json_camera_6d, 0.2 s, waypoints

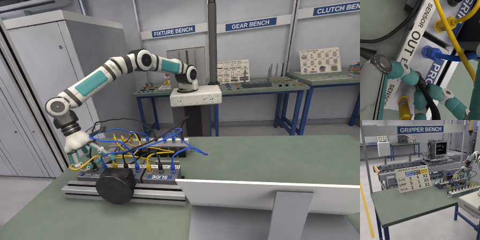R -336 182 637, 41 89 19, -55 41 -72, 14, tips 0 -17 133, 108 -35 133, 8 13 132, -8 11 132, -106 -34 135. Base. Camera 473, -11 -91 -41
{"arm": {"position": [-0.336, 0.182, 0.637], "rotation": [0.724, -0.190, -0.663, -0.554, 0.412, -0.723], "gripper": 0.014, "thumb": [0.000, -0.017, 0.133], "index": [0.108, -0.035, 0.133], "middle": [0.008, 0.013, 0.132], "ring": [-0.008, 0.011, 0.132], "little": [-0.106, -0.034, 0.135]}, "base": [0.000, 0.000, 0.000]}

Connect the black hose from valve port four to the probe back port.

{"arm": {"position": [-0.345, 0.152, 0.625], "rotation": [0.752, -0.129, -0.646, -0.557, 0.400, -0.728], "gripper": 0.025, "thumb": [0.000, -0.021, 0.133], "index": [0.115, -0.037, 0.127], "middle": [0.013, 0.018, 0.132], "ring": [-0.014, 0.017, 0.133], "little": [-0.112, -0.037, 0.130]}, "base": [0.000, 0.000, 0.000]}
